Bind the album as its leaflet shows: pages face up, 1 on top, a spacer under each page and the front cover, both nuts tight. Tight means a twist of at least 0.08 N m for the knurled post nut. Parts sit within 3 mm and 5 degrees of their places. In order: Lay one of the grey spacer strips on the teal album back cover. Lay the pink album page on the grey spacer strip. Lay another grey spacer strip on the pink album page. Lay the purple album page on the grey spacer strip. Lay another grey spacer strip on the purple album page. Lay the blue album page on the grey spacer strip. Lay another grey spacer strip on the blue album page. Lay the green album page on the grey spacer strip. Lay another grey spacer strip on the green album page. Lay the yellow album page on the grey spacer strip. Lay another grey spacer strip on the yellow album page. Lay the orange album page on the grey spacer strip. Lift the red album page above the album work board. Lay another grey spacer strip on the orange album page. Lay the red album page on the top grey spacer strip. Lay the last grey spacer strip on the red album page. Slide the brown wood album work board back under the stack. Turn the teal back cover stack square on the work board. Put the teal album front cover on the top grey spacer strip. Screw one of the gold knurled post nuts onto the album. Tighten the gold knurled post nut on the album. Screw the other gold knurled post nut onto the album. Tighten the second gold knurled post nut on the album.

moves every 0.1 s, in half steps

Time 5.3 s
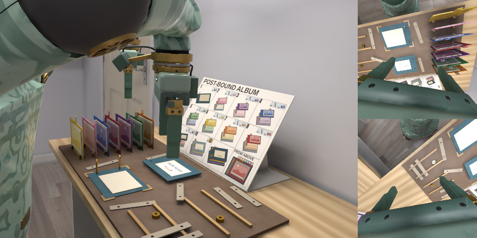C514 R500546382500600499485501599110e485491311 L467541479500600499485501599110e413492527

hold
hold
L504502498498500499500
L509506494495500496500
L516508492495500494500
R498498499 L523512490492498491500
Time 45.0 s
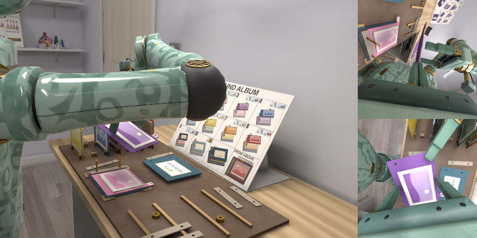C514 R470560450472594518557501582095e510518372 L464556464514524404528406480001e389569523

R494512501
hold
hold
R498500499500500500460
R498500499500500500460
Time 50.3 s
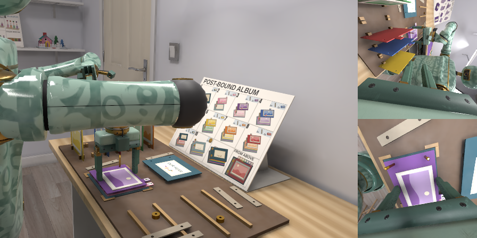C514 R465594448501600499584500554093e505527390 L427549521524540412493410457022e352544535

R512476497 L497510510520514473500
R528456493500502500500 L499510512522514474500
R554444488 L500510510522516474500
R578442483500502500460 L500510510522516474500
R592454481500502500460 L500510510521516476500
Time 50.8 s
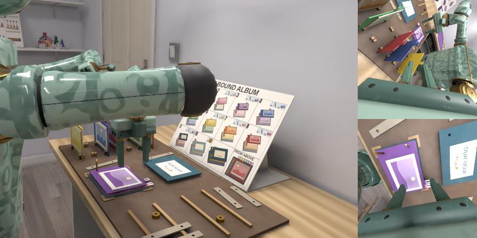C514 R478582445501600499585500553051e508519382 L427552524524551417465425444022e353542536

R600464480500502500478 L499510512521516476500
R604480478500502500500 L500510510522514474500
R607492478 L500510510522514474500
R607498478501502498500 L500508513522516474500
R607498478501504498500 L500508513522516474500
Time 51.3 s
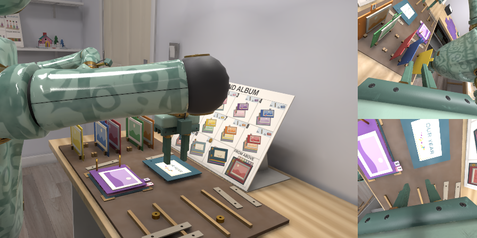C514 R504578440500600499586500551040e511515369 L427554527525560424443446438022e351540536

R607498478 L502510511521516476500
R606500479500502500500 L500510510519516474500
R606506479 L502508511520514473500
R606514479501502498500 L500508513522514474500
R602526481501504498500 L502508511522516474500
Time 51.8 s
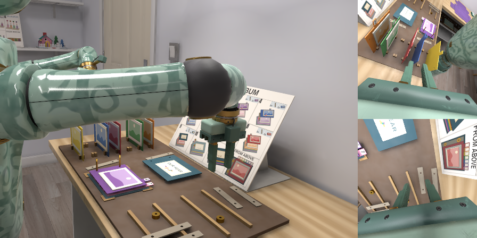C514 R536580434499600500587501549040e511516366 L428558531532568434422478441022e348539535

R593534483 L502508511521516476500
R572532487 L502508511520514477500
R550524490 L502506511517512478500
R524512495 L501502506510506487500
L499498502504502495500
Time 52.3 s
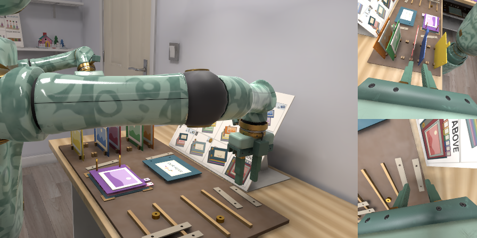C514 R550586431499600500588501548040e511521371 L428559533537571440415500447022e345537534

R500500500
hold
R500502500498502499484 L500502497
R500518503 L498510483
R502536507500502500500 L496520469
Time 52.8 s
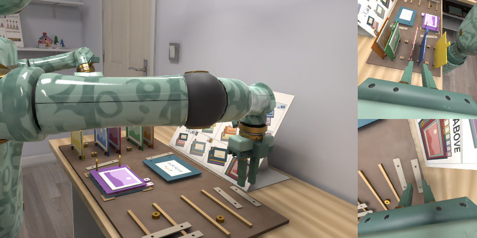C514 R550589432500600499588501547024e511522372 L428561531537571440415500448022e344537534

R502540507500502500500 L497530458
R502536504 L499536452498498499500e474494491
R499530502 L506538455e489506494
R498522499 L513536462
R500512500 L514530471
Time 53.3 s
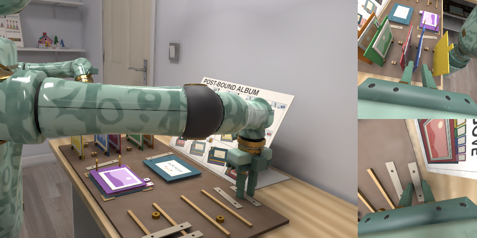C514 R551598433500600499588501547024e510527375 L430571520538570440415500447022e340537532

L511522478
L507512488
hold
hold
R500502500500502500475
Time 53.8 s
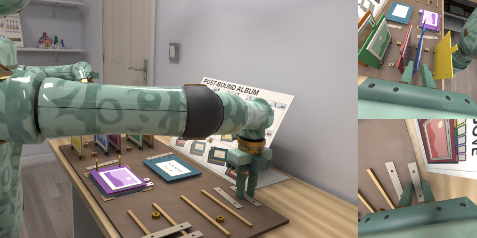C514 R551598433500600499588500547022e510527375 L431573518538570440415500447022e340539532

hold
hold
hold
L500498500500500500478
hold
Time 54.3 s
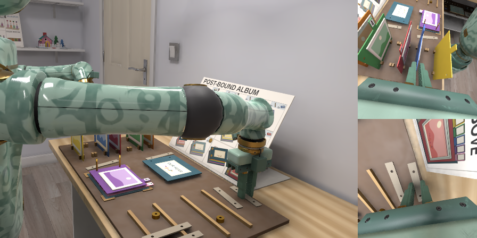C514 R551598433500600499589500546017e510527375 L431573518538570440415501447002e340539532

hold
L498500499
R497498500500498500500
R492480501500496500500
R480462503500490500500 L498496499
R460464507500480500500 L498472499
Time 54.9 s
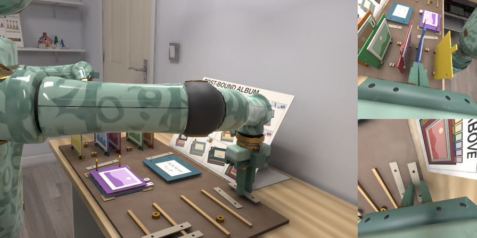C514 R549594433500600499587500549017e511525373 L431573518538570440415501447001e340539532

R439480512500470500500 L498444499499500502500
R430488513500464500500 L497424498496498505500
R430492513500462500500 L497420498493494510500
R429492514500462500500 L498438499486490515500
R429492514499464502500 L496462499480486523500
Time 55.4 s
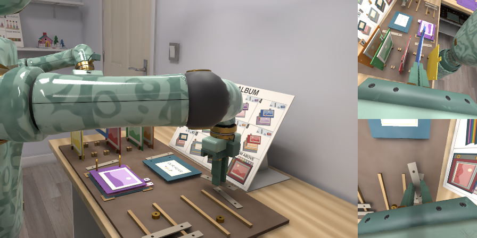C514 R532590437501600500567499574017e511521368 L431556518536570438418492444001e344537534

R429492514499464502500 L494480498477486528500
R429492514500464503500 L495488496477484528500
R429490514502462501500e499498504 L497492498478484526500
R429490514500462500500 L494492498478484526500
R429492514500464500500 L494494498477484528500
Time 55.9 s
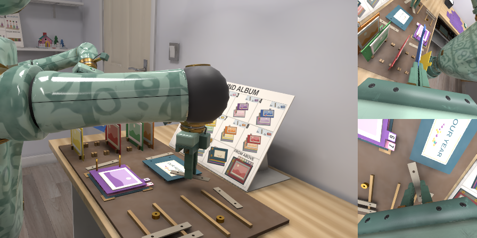C514 R513588441501600500537500593017e511519369 L429552517528564428433460438001e348540535

R431492515499464502500 L497494498477484528500
R429492514499464502500 L497492498478484526500
R430492513500464500500 L497492498478484526500
R429490514502464501500 L495492496477484528500
R431490515502464501500 L496492499480484527500
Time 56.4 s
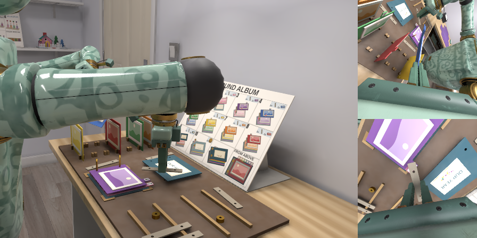C514 R494586445501600500504500600017e510516375 L429550517525554420457432441001e351541535

R429492514500462500500 L496492499480484527500
R429492514500462500500 L497490498477484528500
R430492513499464502500 L497490498477484528500
R430492513499464502500 L498492499478484526500
R429492514500464500500 L498492499478484526500
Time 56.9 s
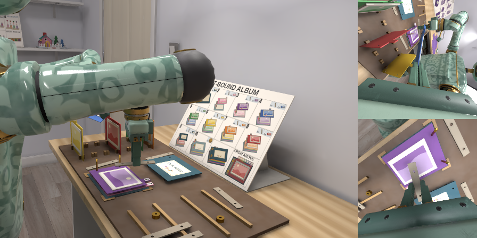C514 R475584449500600500470500595017e507514385 L428548517524543413485413453001e351542535

R432492514500464500500 L496490499478484526500
R440492513500468500500 L496490499478484526500
R453494510502476501500 L498490499478484526500
R472496504502488501500 L500492500477484528500
L500492500477484528500
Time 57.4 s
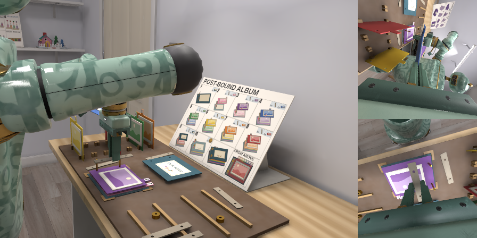C514 R461582451500600501447500585017e503512393 L428546517528531409514405472001e349543534

L498492499479486524500
L498492499483488522500
L498494499489492514500
hold
hold
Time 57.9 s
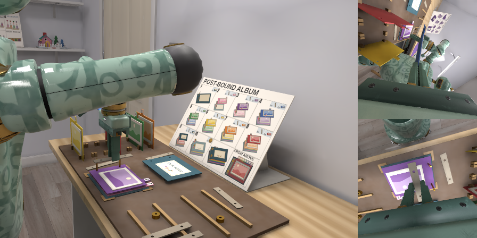C514 R461582451500600501448500585017e503512393 L427545517532524408532406486001e346542534

R488502519500498500500
R478504536
R473504542
R477504538
R486506522
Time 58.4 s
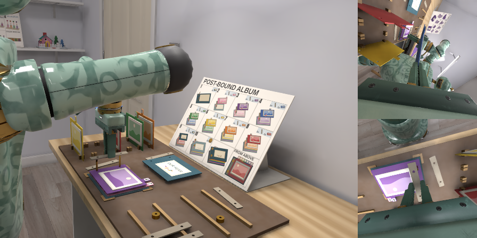C514 R456584460500600500447500585017e498513402 L427545517532524408532406486001e346542534

R495508506
R500510500
R501510498
hold
hold
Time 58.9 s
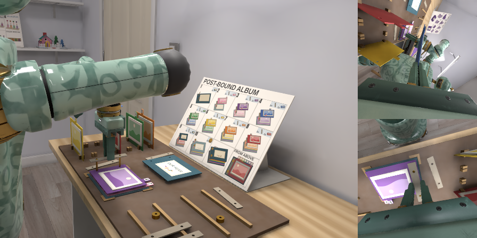C514 R456586461500600501447500585017e497515403 L427545517532524408532406486001e346542534

hold
R500520500
R500538500
R500540500
R500530500
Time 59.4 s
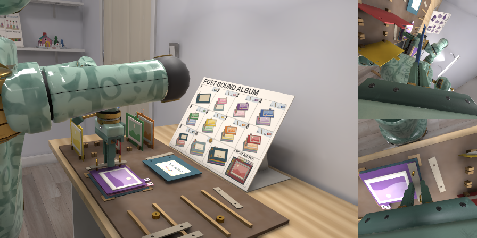C514 R456592461500600500447500585017e497518403 L427545517532524408532406486001e346542534

R498516499
R498504499500500500510
R498500499500500500504
R502496497
R502474497e504492495
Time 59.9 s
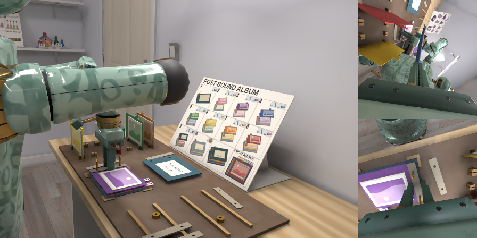C514 R456594461500600501447500585021e497519404 L427545517532524408532406486001e346542534

R500448497499502502500
R505434494499512504500
R510432490500524507540
R514444485500530510540
R518456483500534510540
